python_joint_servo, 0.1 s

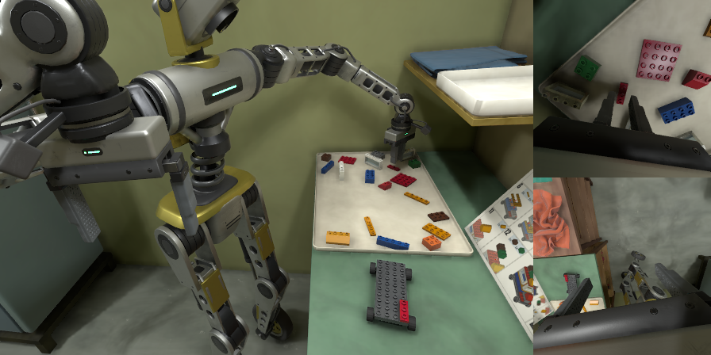R joints 118 83 -84 124 -67 115 -79, 289 -340 401, 0 0 -100, -81 -59 0, 110. L joints 58 81 -93 66 -80 56 -38, 329 607 51, -1 0 -100, -35 -94 0, 25. Torso joints 480. Base. Camera 587 -455 609, -56 66 -51, 80 60 -10
right.servo_j([2.055, 1.446, -1.472, 2.170, -1.169, 2.006, -1.380])
right.gripper.move(0.110)
left.servo_j([1.004, 1.409, -1.621, 1.147, -1.389, 0.986, -0.669])
left.gripper.move(0.025)
torso.move(0.480)
base.move(0.000, 0.000, 0.000)

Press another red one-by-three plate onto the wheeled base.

left.servo_j([0.998, 1.417, -1.623, 1.156, -1.386, 0.978, -0.661])
